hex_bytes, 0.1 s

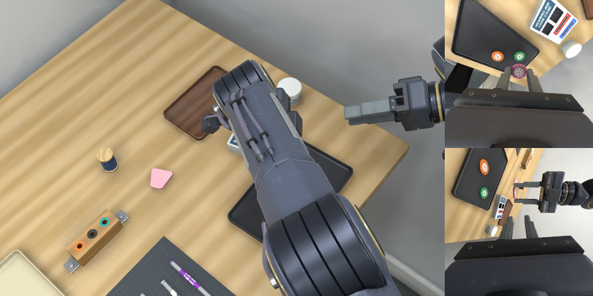R 147 762 548, -94 32 11, -34 -90 -27, 24. L 38 810 522, 29 94 18, 9 -21 97, 35. Camera 922, -8 84 54, 100 9 0

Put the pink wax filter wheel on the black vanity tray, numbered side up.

8007FD7F8800800800C8C84971E85E88D87F840FFF
